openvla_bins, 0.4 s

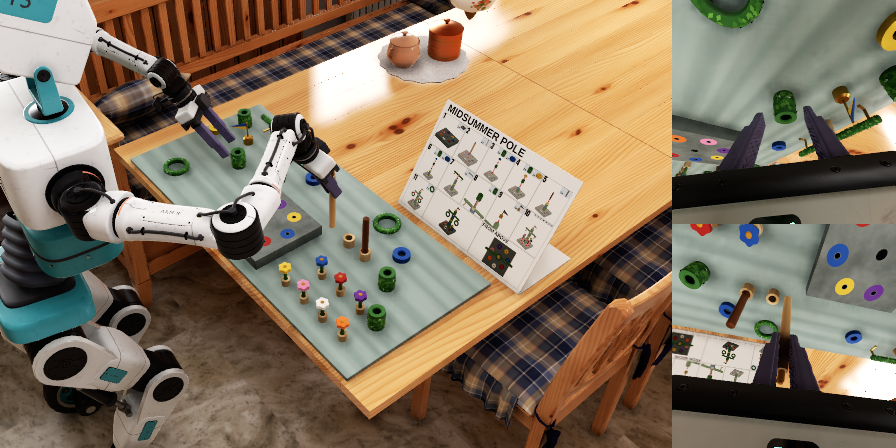R -8 -81 1816, 34 45 82, -67 -50 55, 14. L -297 -214 2110, 56 65 51, 11 -67 74, 60. Base. Camera 1351, 0 -74 -68

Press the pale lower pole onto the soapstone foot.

52 109 136 129 108 111 1 128 128 128 128 128 128 120 128 128 128
